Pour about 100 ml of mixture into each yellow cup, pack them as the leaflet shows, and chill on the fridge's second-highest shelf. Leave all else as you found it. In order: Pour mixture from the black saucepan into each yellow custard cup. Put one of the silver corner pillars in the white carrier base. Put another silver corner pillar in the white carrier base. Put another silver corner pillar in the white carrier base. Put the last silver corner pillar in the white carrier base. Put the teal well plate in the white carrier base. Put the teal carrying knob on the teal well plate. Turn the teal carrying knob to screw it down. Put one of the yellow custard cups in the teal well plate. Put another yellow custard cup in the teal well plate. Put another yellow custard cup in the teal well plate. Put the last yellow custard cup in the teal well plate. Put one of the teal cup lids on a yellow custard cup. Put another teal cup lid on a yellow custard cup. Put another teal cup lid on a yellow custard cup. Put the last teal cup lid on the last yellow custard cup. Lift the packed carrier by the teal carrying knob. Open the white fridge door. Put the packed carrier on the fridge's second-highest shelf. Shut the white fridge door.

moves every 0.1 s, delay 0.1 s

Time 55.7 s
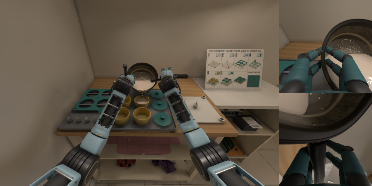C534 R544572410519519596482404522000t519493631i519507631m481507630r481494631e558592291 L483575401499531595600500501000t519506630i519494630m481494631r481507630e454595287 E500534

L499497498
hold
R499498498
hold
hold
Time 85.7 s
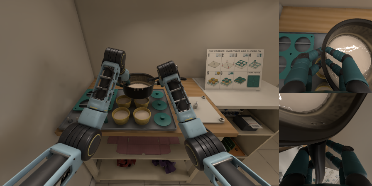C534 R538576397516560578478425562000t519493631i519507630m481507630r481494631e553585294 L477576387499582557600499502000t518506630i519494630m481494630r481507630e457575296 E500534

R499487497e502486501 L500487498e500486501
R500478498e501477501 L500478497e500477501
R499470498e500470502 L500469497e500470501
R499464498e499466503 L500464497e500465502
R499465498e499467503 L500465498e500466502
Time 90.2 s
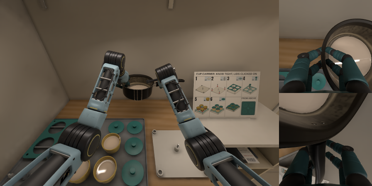C534 R536582401516560578478425562000t519494631i519507630m481507631r481494631e552584294 L476581390499582557600500502000t518506630i519494630m481494630r481507630e456576296 E500534

R493535513 L493535512
R494536510t500503499i500497499 L494538509
R496539505 L496539505
R498540502 L497541501
R500541499m500497498 L499541499500500500500t501479488i499538466m499535473r499463468
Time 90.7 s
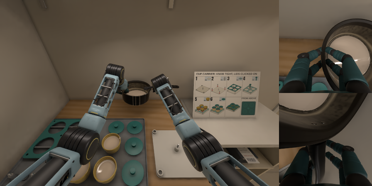C534 R533599407516560578477425562000t519493631i519507630m481507631r481494631e551586293 L473597395499582557600499503000t518506630i519494630m481494630r481507630e455582294 E500534

R501539498 L500540498
R501533497 L500533497
R501524498 L500525497
R500517498 L500517497501500500500
R500512497 L500513497
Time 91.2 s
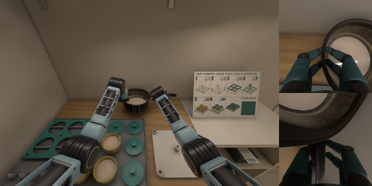C534 R534614407516560579478425562000t519493631i519507630m481507630r481494631e550590291 L473613395499582557600499503000t519506630i519494630m481494630r481507630e455588291 E500534

R500510497 L500510498
R500508497t500504499 L500508498
L500505498
hold
hold
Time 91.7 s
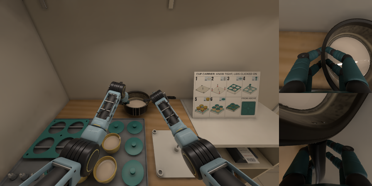C534 R534618407515560579477425562000t519494631i519507630m481507630r481494631e550590291 L473617396499582558600499503000t519506630i519494630m481494630r481507630e455589291 E500534

R501500499 Li499538466m499534473r499463468
Rt500503498 Li499538466m499534473r499463468
Li499538466m499535473r499463468
Lt500484492i499531477m499528482r499470478
R501500496 L501498498t500494498i500512494m500510495r500488494
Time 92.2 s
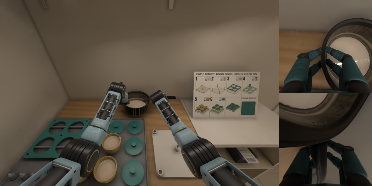C534 R534618407515560578478425562000t519495631i519507631m481507630r481494631e550590291 L473617396499582558600499503000t519506630i519494630m481494630r481507630e455589291 E500534

R501500495t500502499m500497499 L501497498t500501500i500499500m500499500r500501500
R502501494t500495500i500504500m500504500r500496500 L501496498t500503500i500497500m500497500r500503500
R502501495t500482501i500517501m500517501r500483501 Lt500505500i500496500m500496500r500505500
Rt500478501i500525501m500525501r500475501 L500494496t500518500i500484500m500483500r500517500
Rt500477500i500523500r500477500 L500491493t500520500i500478499m500477499r500519500
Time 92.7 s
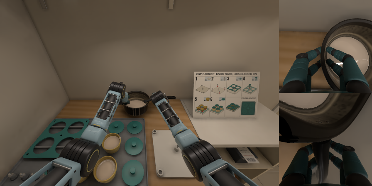C534 R534619406515560578478425562005t519489631i519511631m481511630r481490631e551592290 L473617396499582558600499503003t519509631i519490631m481490631r481510631e455589291 E500534

R500498495t500487500i500514500 L500484487t500515500i500483499m500483499r500515500
R499496491 L500477483i500492500m500492500
R499493484r500498500 L500469478
R498489477 L500465475e497505498
R496483470i500500499 L500464474
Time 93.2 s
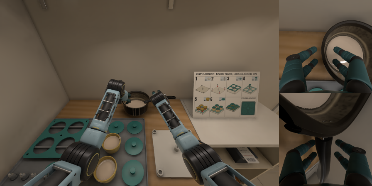C534 R534618403515560578478425562049t519468631i519532631m481532631r481468631e552597287 L473608390499582558600499503040t519528631i519471631m481472631r481528631e455593289 E500534

R494477466t500501500i500499500m500499500r500501500 L500467476
R493473463 L500474481
R493472462 L500483487
R494474466 L500490493
R495478471
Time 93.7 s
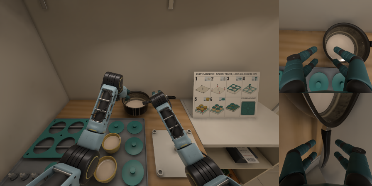C534 R532609390515560579478425562047t519468632i519532631m481532631r481468631e554604282 L473597382499582558600499503040t519528631i519472631m481472631r481528631e454594289 E500534

R496484479 L500498498
R497489486
hold
R499497496
hold
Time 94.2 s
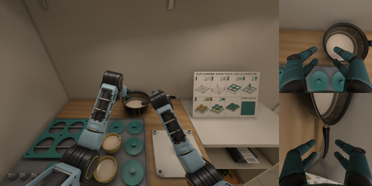C534 R530602381515560578478425562047t519468632i519532631m481531631r481468631e553606279 L473596381499582557600499503040t519528631i519472631m481472631r481528631e454593289 E500534

hold
hold
hold
hold
L500500500
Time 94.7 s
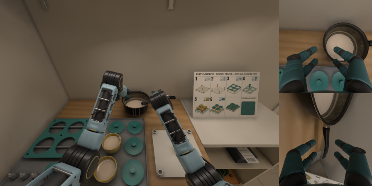C534 R530602381515560578478425562047t519468632i519532631m481531631r481468631e553606279 L473596381499582557600499503040t519528631i519472631m481472631r481528631e454593289 E500534

hold
hold
hold
R500499499 L500498499
R500494499e502494502 L500494499e500494501
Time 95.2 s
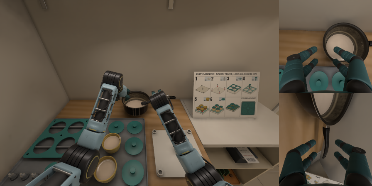C534 R530602381515560578478425562047t519468632i519532631m481531631r481468631e553606279 L473596382499582557600499503040t519528631i519472631m481472631r481528631e454593289 E500534

R500486499e502486502 L500486499e500486501
R500477499e502478502 L500477498e500477501
R501470499e500472502 L500469498e500471502
R501467499e499470503 L500467498e500469502
R500469499e499471502 L500469499e500470502
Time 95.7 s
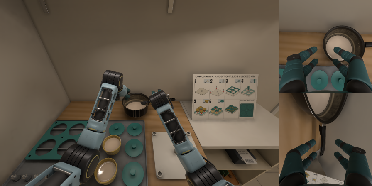C534 R530601381515560578478425562047t519468632i519532631m481531631r481468631e554605280 L473595382499582558600499503040t519528631i519472631m481472631r481528631e454591289 E500534

R500472499e500473501 L500473499e500472501
R500478499e500475499 L500478499e500475500
R500485499e501481498 L500486499e500481499
hold
hold
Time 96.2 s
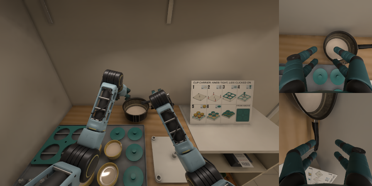C534 R530601381515560578478425562047t519468632i519532631m481531631r481468631e554606280 L473596382499582557600499503040t519528631i519472631m481472631r481528631e454593289 E500534

hold
hold
hold
R503498496501500501500t500503500i500497500m500497500r500502500 L497498495t500498500i500503500m500503500r500498500
R508499493502500501500t500505500i500495500m500495500r500505500 L493498492t500497500i500506499m500505499r500495499
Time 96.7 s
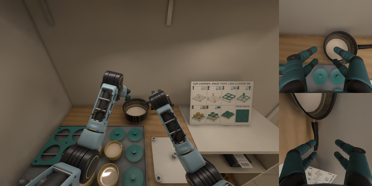C534 R530602381515560578478425562047t519469632i519532631m481531631r481468631e554606279 L473596382499582557600499503040t519528631i519472631m481472631r481528631e454593289 E500534

R516499487503499502500i500495500 L486499487t500488497i500519495m500519495r500481495
R524498481505498503500t500504499i500495499m500495499r500505499 L481500483t500496499i500507498m500507498r500493499
R533498473507498504500t500510497i500485496m500485496r500514497 L477499481t500486496i500520493m500520493r500480494
R541498468508498505500t500501500i500499500m500499500r500501500 L476499479t500503501i500493502m500493502r500507502
R548499463509498506500 L475499479t500504502m500492503
